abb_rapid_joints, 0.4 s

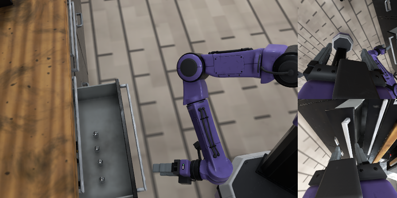R joints 27 67 107 115 -47 126 164, 402 -450 113, 36 -81 -46, 35 -34 87, 46. L joints 125 7 70 77 95 103 -149, 488 -34 439, 0 0 -100, 0 -100 0, 94. Torso joints 771. Camera 734 -268 1165, -44 -31 -84, -57 82 0
T_ROB_R: MoveAbsJ [26.6,67.4,106.8,114.9,-47.5,126.0,163.6], vmax, fine, tool0;
T_ROB_R: g_MoveTo 46.3;
T_ROB_L: MoveAbsJ [125.2,6.8,70.3,77.4,95.1,103.1,-149.4], vmax, fine, tool0;
T_ROB_L: g_MoveTo 94.0;
Set_torso [771.2];

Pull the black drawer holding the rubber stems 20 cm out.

T_ROB_R: MoveAbsJ [27.1,67.1,106.3,115.6,-48.8,128.1,162.4], vmax, fine, tool0;
